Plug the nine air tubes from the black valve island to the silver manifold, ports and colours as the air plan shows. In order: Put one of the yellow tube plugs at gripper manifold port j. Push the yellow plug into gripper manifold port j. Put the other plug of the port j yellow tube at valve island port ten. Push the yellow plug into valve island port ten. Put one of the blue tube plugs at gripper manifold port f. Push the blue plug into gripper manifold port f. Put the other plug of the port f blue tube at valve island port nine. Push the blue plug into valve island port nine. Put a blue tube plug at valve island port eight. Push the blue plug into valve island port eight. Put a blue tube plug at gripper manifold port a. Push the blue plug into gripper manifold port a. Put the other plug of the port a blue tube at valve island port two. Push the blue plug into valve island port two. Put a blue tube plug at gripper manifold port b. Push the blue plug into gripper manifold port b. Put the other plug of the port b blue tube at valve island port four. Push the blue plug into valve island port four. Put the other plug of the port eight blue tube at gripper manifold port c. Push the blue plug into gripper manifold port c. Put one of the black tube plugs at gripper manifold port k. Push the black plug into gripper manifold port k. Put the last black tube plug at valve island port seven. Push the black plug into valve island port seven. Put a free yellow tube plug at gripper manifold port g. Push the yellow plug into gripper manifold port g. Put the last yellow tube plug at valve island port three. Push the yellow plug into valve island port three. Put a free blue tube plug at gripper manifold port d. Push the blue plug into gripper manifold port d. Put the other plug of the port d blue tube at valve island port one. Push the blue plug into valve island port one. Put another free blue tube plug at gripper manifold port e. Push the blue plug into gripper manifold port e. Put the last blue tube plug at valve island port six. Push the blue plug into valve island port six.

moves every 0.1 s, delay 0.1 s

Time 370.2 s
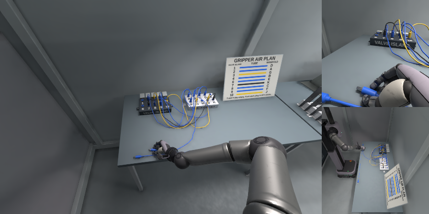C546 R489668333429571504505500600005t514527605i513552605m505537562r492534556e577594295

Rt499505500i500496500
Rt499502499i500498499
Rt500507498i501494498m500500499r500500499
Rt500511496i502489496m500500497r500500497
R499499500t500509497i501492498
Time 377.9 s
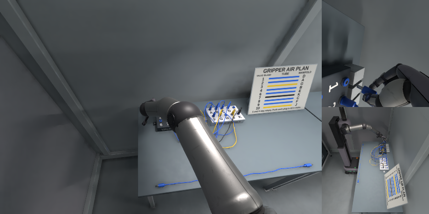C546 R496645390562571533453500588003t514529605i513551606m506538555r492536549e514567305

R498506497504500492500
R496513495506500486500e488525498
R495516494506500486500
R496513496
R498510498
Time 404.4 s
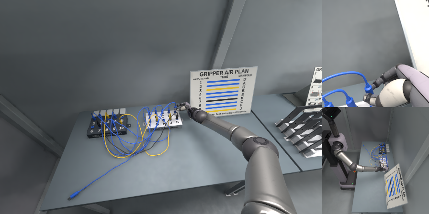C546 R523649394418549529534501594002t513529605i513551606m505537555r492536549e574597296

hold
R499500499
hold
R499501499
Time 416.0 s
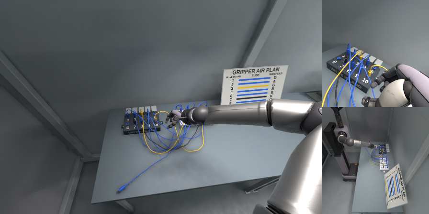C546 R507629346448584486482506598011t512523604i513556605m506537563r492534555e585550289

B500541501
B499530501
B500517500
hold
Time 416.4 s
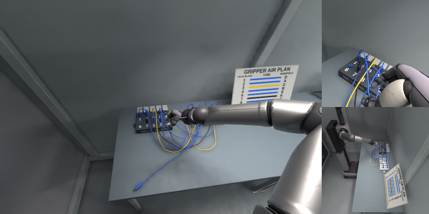C546 R508629346448584486482506598011t512523604i513556605m506537563r492534555e584550288

hold
hold
hold
hold
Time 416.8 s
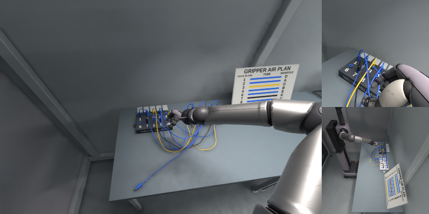C546 R507629346448584486482506598011t512523604i513556605m506537563r492534555e581550288

R492504486500496501500
R488511472499492503500
R481517456499487506500
R476521445499484507500
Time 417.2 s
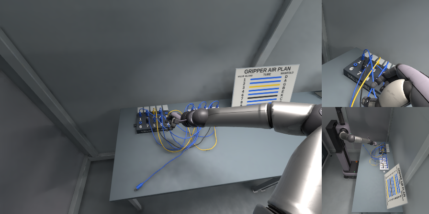C546 R505630342448583483478506597011t512523604i513556605m506537563r492534555e582551288

R472523438499482508500
R471524435498481509500
R471525434498480509500
R471526435498480509500
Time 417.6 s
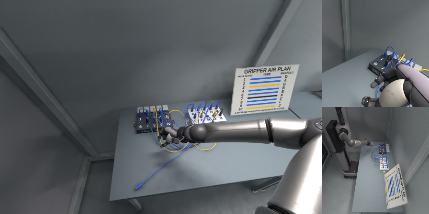C546 R497637324445579472460505591011t512523604i513556605m506537563r492534555e587562287

R472528438498480509500
R473530444498482509500
R476534454499486507500
R479536465499490505500
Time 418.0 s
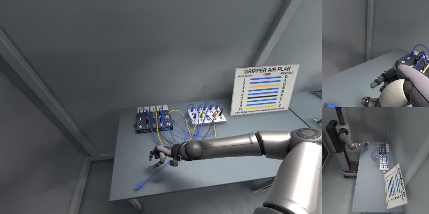C546 R489646305445573459442502581011t512523604i513556605m506537563r492534555e588573288

R483534476
R487529485500496502500
R491520491500498501500
hold
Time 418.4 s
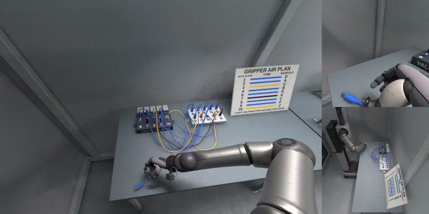C546 R484656297446571455436500577011t512523604i513556605m506537563r492534555e586587289

hold
hold
hold
hold
R492502494
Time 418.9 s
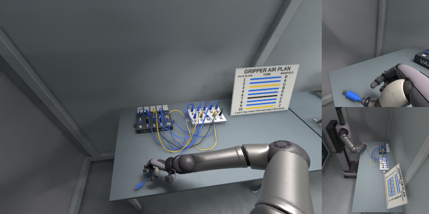C546 R483658297446571454435500576011t512523604i513556605m506537563r492534555e586590289

R485505489e497524494
R479508483e495533492
R477510483500501500500e493536491
R482514485
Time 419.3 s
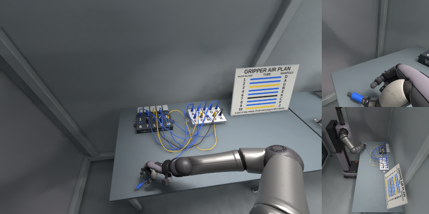C546 R479659294446571454435500576011t512523604i513556605m506537563r492534555e585595288

R487517490
R492518493500501500500
R494517496500501500500
R496514497
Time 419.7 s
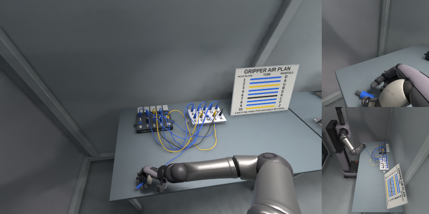C546 R476664290446571455436500577011t512523604i513556605m506537563r492534555e583604286

R497511498
hold
hold
hold
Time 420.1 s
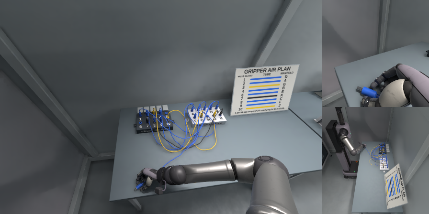C546 R475668290445571455436500577011t513523604i513556605m506537563r492534555e581607285

hold
Rt500504500i500497500
hold
Ri500497500
R499500500t499504500i500496500
hold
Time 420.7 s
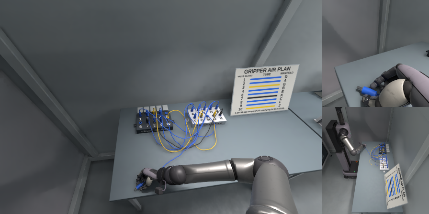C546 R475668290445571455436500577006t514526604i513554605m506537563r492534555e581607285

Rt499503500i500496500
Rt499500500i500499500
R499499500t500505499i501495499m500500499
R500491500500500499500t500510497i501491497m500500497r500500498
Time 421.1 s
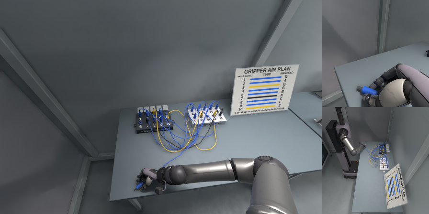C546 R475668290445571455436500577004t514527605i513552605m506537562r492534555e581607285

R501481501501501498500t500513496i502488496
R502467504504501493500t500508497i501493497m500500497r500500497
R504457508508502488500t500505499i501495499m500500497e507473509
R503454514511502484500r500500498e501469515
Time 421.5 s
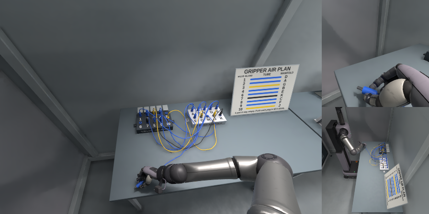C546 R476662291447573457437501578002t513529604i513551605m506537559r492534553e583604286

R501457520513502481500t501507498i501493498m500500497r500500498e493470520
R497463527514502479500t501508497i501492497r500500498e483469527
R493468532515502478500t501510497i501491497m500500497r500500498e475472530
R491471535515502477500t501508498i501492498r500500498
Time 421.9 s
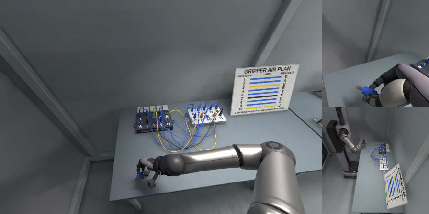C546 R476650298462587469439502579002t513529604i513550605m506537556r492534550e582595291

R490472536515502477500t501505499i501495499r500501498
R490473537515502478500
R489474537515503478500
R489476538515503478500m500500501r500501500e460473522
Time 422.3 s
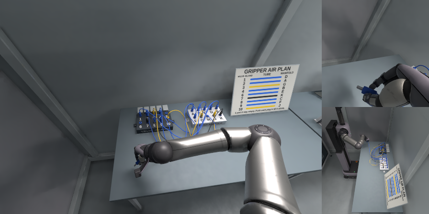C546 R475642309483597484442503581003t513528605i513551606m506537554r492535548e572586300

R489478539515503478500
R489481542515502478500r500500501
R490483547515502478500t501507498
R490487552514503478500t501506498
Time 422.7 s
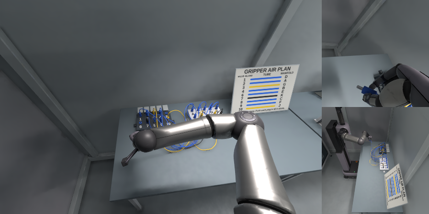C546 R472636322506600499445504583003t513528605i513551606m506537555r492535549e559578307

R490490557515503478500e454484508
R490493560515503478500t501508498i501493498e451490506
R490495561515502478500t500509497i501491497m500501499r500501499e450495504
R490497562515502478500t500510497i501490497m500501498
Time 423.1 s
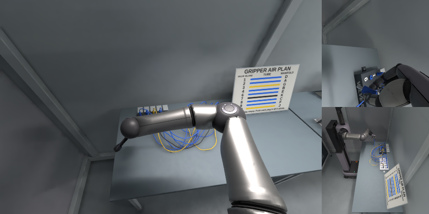C546 R470633340528595513448504585002t514529604i513551606m506537555r492535549e546572309

R490499562515502478500t501511496i502489496r500501498
R491504559515503478500t501512496i502488496
R491509555515502479500
R493519545513502483500m500500499
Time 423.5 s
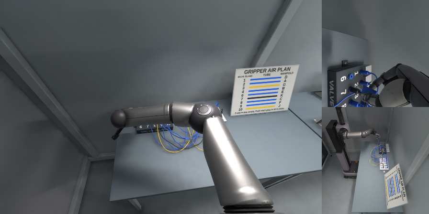C546 R468633359550583525451503587002t514529604i513550605m506538553r492536547e530572309

R495527534510501487500
R497531522507500492500
R498529513504500495500
R499521507
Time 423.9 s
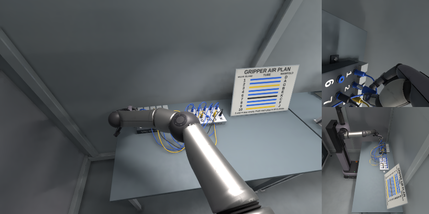C546 R467642370562572532453501588002t514529604i513550605m506538553r492536547e515580306

Rt501510497i502490496
Rt500506498i501493498
R499501499501499500500t500505499i501495499m500500501r500500501
Rm500500502
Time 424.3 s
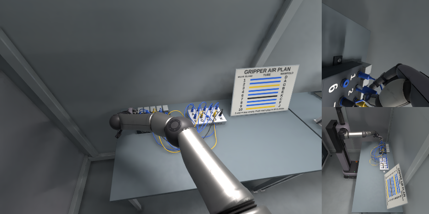C546 R467645371562571533453500588003t514529604i513551605m506538553r492536547e513583305

Ri501494498r500499501
Rr500499501
hold
hold
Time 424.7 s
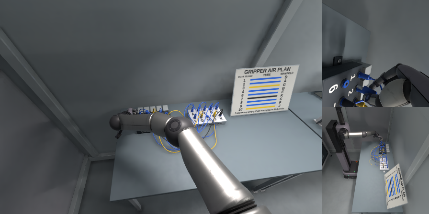C546 R467645371562571534452500588003t514528605i513551605m506538554r492535548e513583305

hold
hold
R500507498503501493500
R499513496505501488500
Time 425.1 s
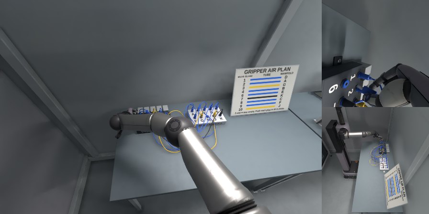C546 R467645371562571534452500588003t514528605i513551605m506538554r492535549e513583305

R498516496505500488500
R498513496
R499510498
R501508499
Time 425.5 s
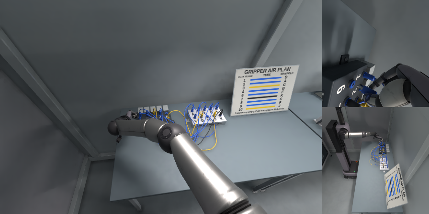C546 R467649371570562537453501588003t514528605i513551605m506538554r492535549e508588302

R500507499
R500506499
R500505499
R500504499
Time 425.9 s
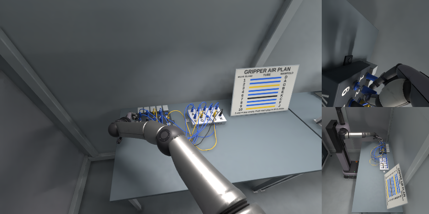C546 R467652370570561537452501588003t514528605i513551605m506538554r492535549e507589301

hold
hold
hold
R500501499t502508498i501493498m500499501
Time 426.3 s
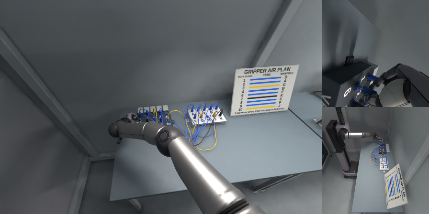C546 R467652371570561537452501588003t513528605i513551605m506538554r492535549e506590301

Rt502512496i501489496
R500503499t502515494i502486495m500500499r500501499
R500505499t503517493i503484494
R499507499t503518493i503482493
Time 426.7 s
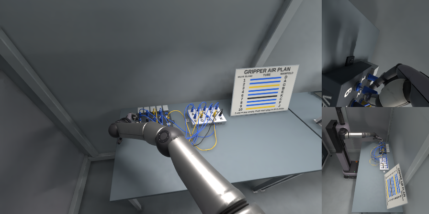C546 R467652371570561537452501588001t513530604i513550605m506537555r492536548e506590301

R499507499t503520492i504480491m500500499
Rt503520491i504479490r499500499
R500504500
Rt504521491i504479491
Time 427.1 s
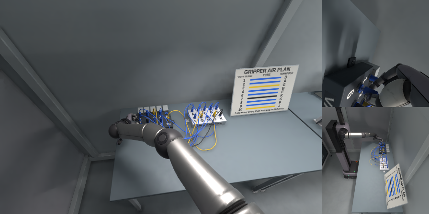C546 R466654371570561537453501588001t513530604i513550605m506537553r491536547e505591300

hold
hold
hold
R500502499t503511496i502489496
R501501499499500501500t501500500i500499500
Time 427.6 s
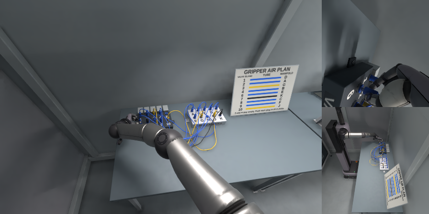C546 R466654371570561537453500588001t512530604i513550605m506537553r491536547e505591300

R502498500496500507500t500498500i500501500
R503495501492500514500t500497500i500502500e524489516
R504491502490501520500i500502500e535484518
R504489502488500522500i500502500e537485518
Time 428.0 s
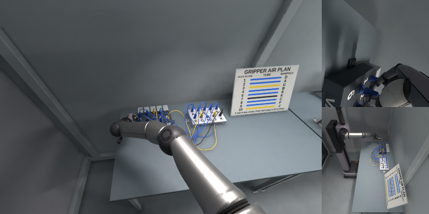C546 R467653370565568534453501588005t512527604i513552605m506537553r491536547e508589302

R504487502488500523500t500499500e540486515
R503488502488500524500i500500499
R504488502488500524500t500498500m500500501r500499501
R504489502488500524500
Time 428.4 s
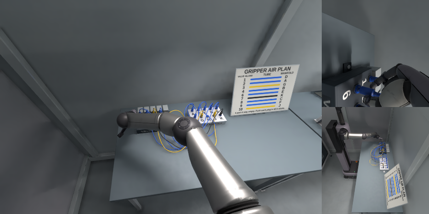C546 R467651371546585524452501588007t512526604i513554605m506537553r491536547e519585307

R504489502488500524500
R504490502489501523500i500501501m500499504r500499504
R503492502492501517500m499499505r501499505
Rm499500503
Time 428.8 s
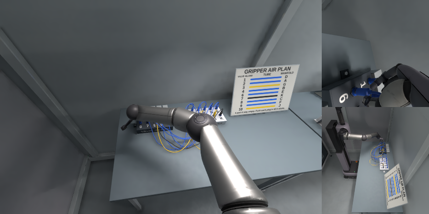C546 R468648371524596513453500588008t512525604i513554605m506537556r491535550e530583309

R500498500498500505500m500500502r500500504
R500499499t501499501m500500502r500500503
Rm500500502
R500499499m500500502
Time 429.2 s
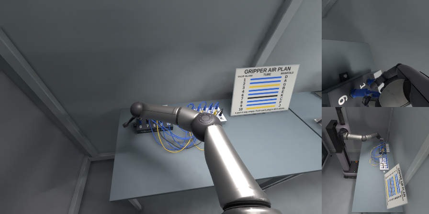C546 R468648372518598510453499588009t513524605i513555605m505536559r492534555e534583309

Rt500504500i500496500m500500503
R499499498t500506500i500495500
R498499498t500506500i500495500
R498500497t500503499i500497499
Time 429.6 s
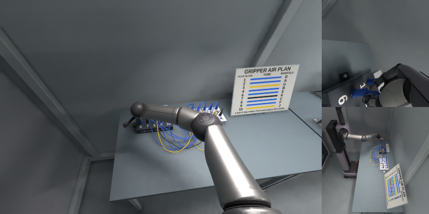C546 R468648371517598510453499588003t513528605i513551606m505536562r492534555e534583309

Rt500507498i501493498m500500499r500500499
R499502498t500503499i500497499m500501500r500500501
R499504499t501507498i501494498m500500499r500500499
R500509499t501510497i502490497m500500497r500500498
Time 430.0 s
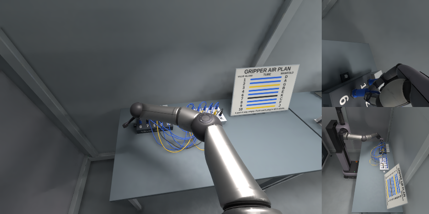C546 R468648371517598510453499588000t513531604i513548605m505537562r492534555e534583309

R500515499t501512496i502489496
R501517499m500500497r500500498
R501519499499500499500t502507498i501494498m500500497r500500498
Rt502505499i500496499r500500498
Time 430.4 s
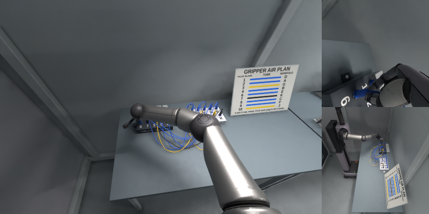C546 R467649372517598511453498588000t511532604i514546604m505537559r492534553e533584310

Rm500500498r500500498
R501510499
R501506499
R501505499
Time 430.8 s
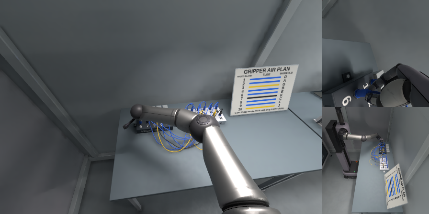C546 R467650372517598511453498588000t510531604i514547605m506537557r492534550e532585310

hold
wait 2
R500503499t503506498r500501500
R500499499t502501499i500499499m500500502r500500501
R498489498t502493500i499508500m500499503r500500504
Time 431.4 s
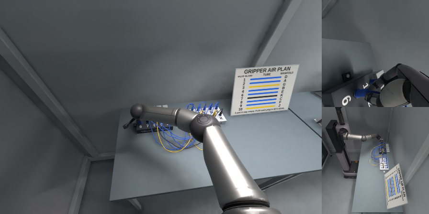C546 R467650372518598510453499588000t511531604i514547605m506537556r492535550e533584310

R496477496499500500500t502487501i499513501m500498504r500499505
R493459494499501501500t501487501i499513501m500499503e504481502
R492446490499503503500t500492500e508477502
R495448474498505504500i500503500m500501501
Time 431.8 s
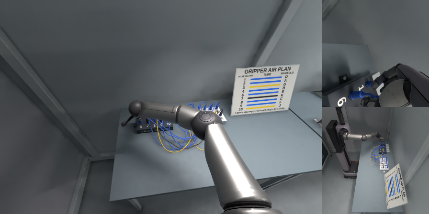C546 R466643370517598509453500588015t513520605i513559606m506535561r492534555e534581309

R500457457498506506500t500499500m500501501
R506471440498507506500
R511482430498507506500m500501501e537486497
R513490424497507506500e535491496
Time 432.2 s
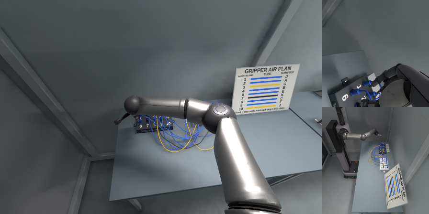C546 R466629358512599507459499591018t512518605i513561606m506536562r492534555e540573310

R514494423497507506500e530497496
R514495423497507506500e526499496
R513496425497506505500
R512497430497506505500
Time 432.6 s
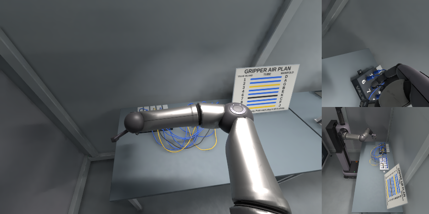C546 R471628333505600503466499594018t512518605i513561606m506537562r492534555e552572309

R511498438497505504500
R509498448498505503500
R507498458498504503500e501503499
R504499472
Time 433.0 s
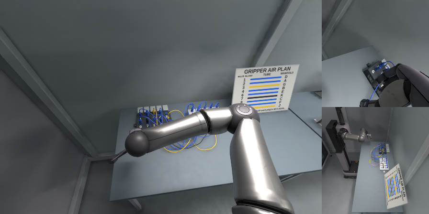C546 R473627317501600501471499596018t512518605i513561606m506537562r492534555e554572308

R502499484
hold
hold
hold
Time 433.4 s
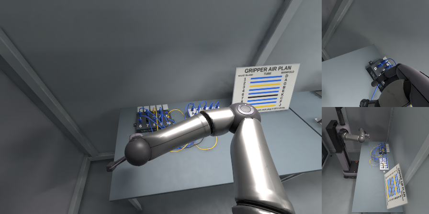C546 R474626312500600500472500596018t512518605i513561606m506537562r492534555e554571308

hold
hold
hold
hold
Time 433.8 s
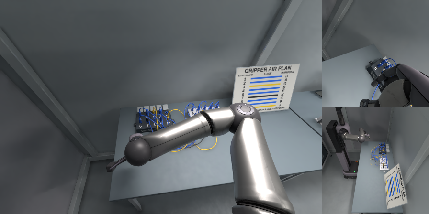C546 R474626312500600500472500596018t512518605i513561606m506537562r492534555e554571308

hold
hold
hold
hold
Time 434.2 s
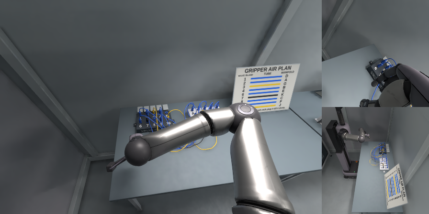C546 R474626312500600500472500596018t512518605i513561606m506537562r492534555e554571308

done
